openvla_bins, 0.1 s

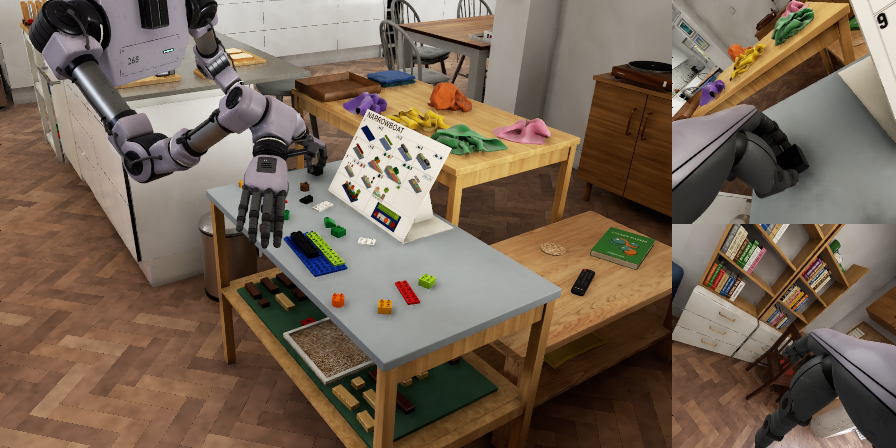R -115 16 1111, -10 98 20, 7 20 -98, 96, tips 15 -12 123, 26 105 124, 5 106 125, -16 106 122, -40 102 103. L -72 -199 2186, -1 89 46, -67 33 -66, 25, tips 15 -26 124, 22 -67 125, 5 -67 125, -12 -42 56, -28 -39 52. Base. Camera 869, 1 -89 -46

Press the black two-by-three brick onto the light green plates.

128 128 128 128 128 128 255 128 128 128 128 128 128 128 128 128 128 128 128 128 128 128 128 122 125 128 128 128 29 128 128 128 128 128 128 128 128 128 128 128 128 128 128 128 128 128 128
